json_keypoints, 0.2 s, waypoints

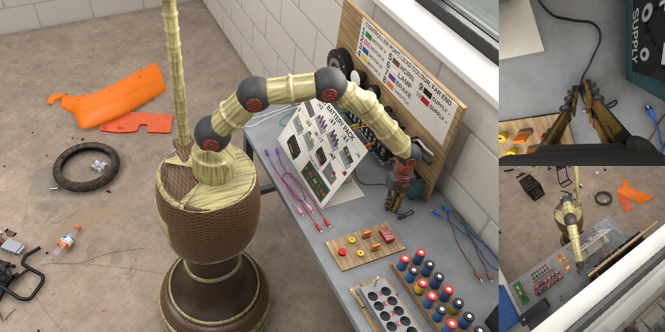R 642 -284 19, -1 0 -100, 99 -14 -1, 14. Base. Camera -317 -1193 1483, 26 64 -72, 93 -37 1
{"arm": {"points": [643.2, -284.4, 139.4, 625.4, -281.8, 19.5, 659.5, -286.5, 19.3]}, "base": [0.0, 0.0, 0.000]}

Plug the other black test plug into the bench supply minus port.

{"arm": {"points": [641.9, -283.9, 136.8, 631.1, -281.9, 16.9, 651.0, -284.5, 16.8]}, "base": [0.3, 0.0, -0.001]}
